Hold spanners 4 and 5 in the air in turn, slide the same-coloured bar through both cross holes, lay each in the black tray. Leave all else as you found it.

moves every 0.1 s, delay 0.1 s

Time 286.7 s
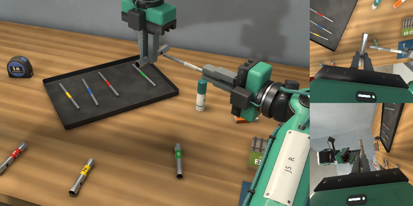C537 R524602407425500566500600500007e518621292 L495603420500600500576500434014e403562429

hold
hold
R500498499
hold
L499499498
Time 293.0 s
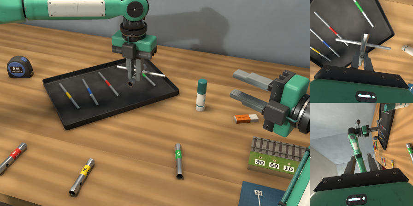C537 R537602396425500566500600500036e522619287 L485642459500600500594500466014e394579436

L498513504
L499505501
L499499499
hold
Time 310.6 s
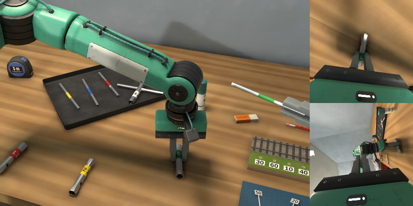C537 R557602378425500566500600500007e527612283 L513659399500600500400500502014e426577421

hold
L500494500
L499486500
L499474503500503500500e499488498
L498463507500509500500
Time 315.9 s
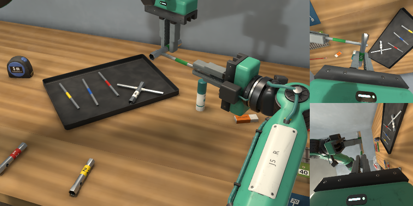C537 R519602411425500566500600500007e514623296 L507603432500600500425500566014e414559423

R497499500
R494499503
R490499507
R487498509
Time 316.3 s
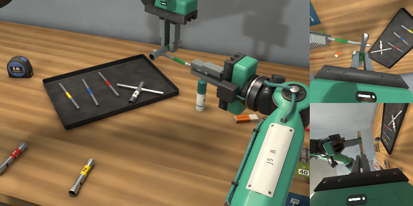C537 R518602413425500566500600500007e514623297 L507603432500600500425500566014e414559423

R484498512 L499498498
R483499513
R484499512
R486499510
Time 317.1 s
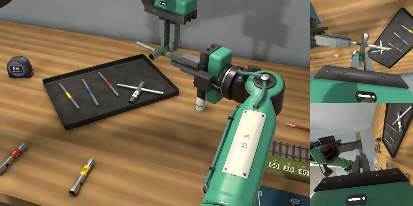C537 R508602421425500566500600500007e509622303 L507603432501600500425500566014e414559423

hold
R499498498500501500529
hold
hold
hold
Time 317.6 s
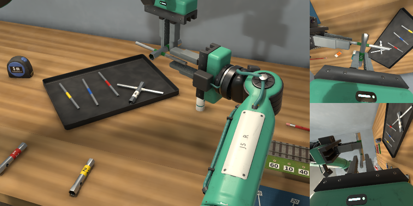C537 R508602422425500567500600500036e509623303 L507603432501600500425500566014e414559423

R501499497
R506499493
R512499486 L499498500
R521499477 L496499506
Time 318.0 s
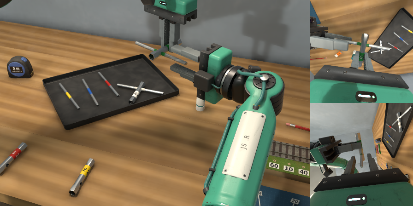C537 R510602420426500567500600500036e510623301 L507603432501600500425500566014e414559423

R530499470 L491500515
R537498464501499500500 L485504527500498500500
R540498460 L480509538500496500500
R539498461 L478519546500493501500e491512508
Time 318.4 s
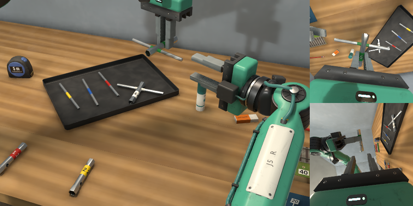C537 R523602408425500566500600500036e517624292 L503604441501600500424501565014e410562426

R533498466 L478526549500491501500
R524497474 L479530549501490500500
R515498482 L479532549501489500500
R507498491 L479532549501489500500
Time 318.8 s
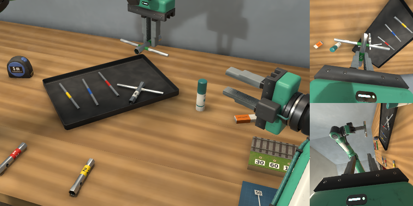C537 R535601396425500566500600500036e521623287 L495614459500600500417500556014e406566429

R502499496 L480532548500489500500e506521502
L480534546501489500500e510522501
L482537542501489500500e514525498
L485540534501491500500
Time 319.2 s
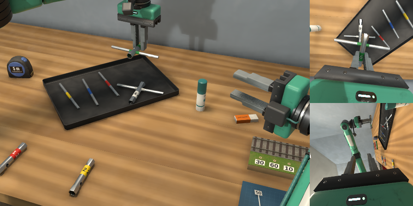C537 R537601395425500566500600500036e522622286 L487629480500600499409500542014e406575431

L489537525501492500500
L492530515501494500500
L495520507
L498509502
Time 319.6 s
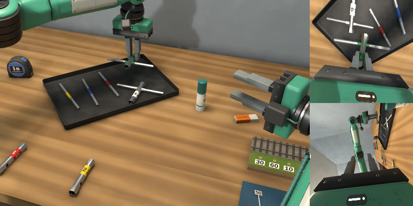C537 R537601395425500566500600500036e522622286 L482645492500600500405500530014e410585431

L499501499
hold
hold
hold
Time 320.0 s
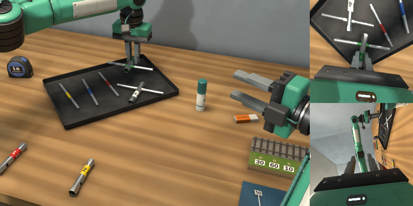C537 R537601395425500566500600500036e522622286 L481648493500600500405500530014e411587431

hold
L499498497
hold
L498498497
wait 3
L499505498
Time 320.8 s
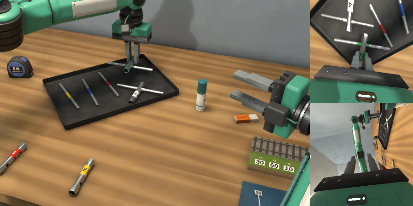C537 R537601395425500566500600500036e522622286 L481648493500600500405500530014e410587431

L498513498
L498520498500499500500
L498520498
L498516498
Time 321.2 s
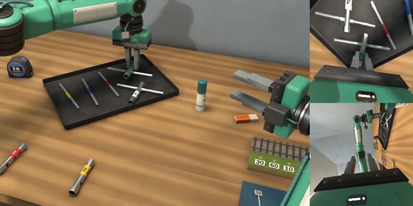C537 R537601395425500566500600500036e522622286 L481654493500600500404500529014e410590431

L498510498
L499503498
hold
hold
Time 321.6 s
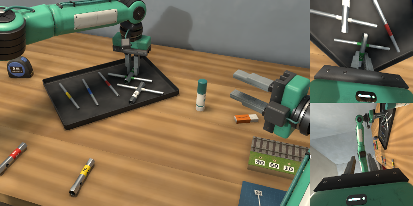C537 R537601395425500566500600500036e522622286 L481659493500600500404500529014e411593431

L499499497500500500510
L499499498500500500508
hold
hold
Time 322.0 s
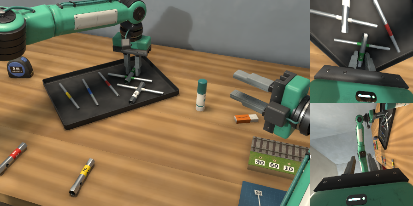C537 R537601395425500566500600500036e522622286 L481659494500600500404500529022e411593431

L499497497
L498492497
L498485497
L497475496e500488499
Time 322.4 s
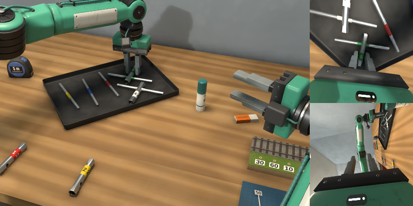C537 R537601395425500566500600500036e522622286 L481657493500600500404500529022e410592431

L496467493e495480500
L492458488
L489454483
L486457482
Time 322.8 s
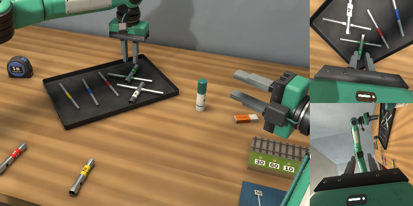C537 R537601395425500566500600500036e522622286 L479643490500600500404500529022e405584433

L487464482
L489474485
L493482488
L496491492
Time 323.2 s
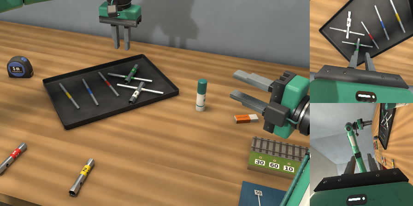C537 R537601394425500566500600500036e522622286 L474629484500600501404500529022e393575436

hold
hold
hold
hold
hold
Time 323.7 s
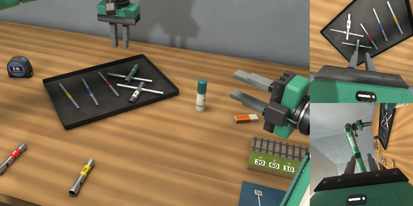C537 R537601395425500566500600500036e522622286 L473629483500600500404500529022e392575436

L500499499
hold
hold
hold
hold
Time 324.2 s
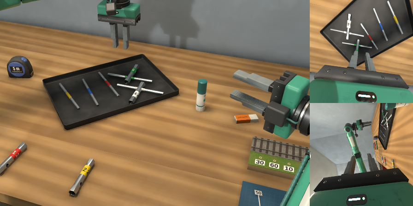C537 R537601395425500566500600500036e522622286 L474629483500600500404500529022e392575436

hold
hold
hold
hold
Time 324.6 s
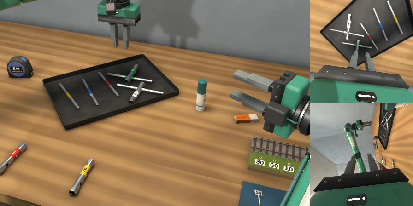C537 R537601395425500566500600500036e522622286 L474629483500600500404500529022e392575436

hold
hold
hold
hold
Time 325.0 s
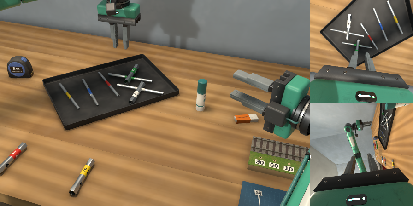C537 R537601395425500566500600500036e522622286 L474629483500600500404500529022e392575436

done
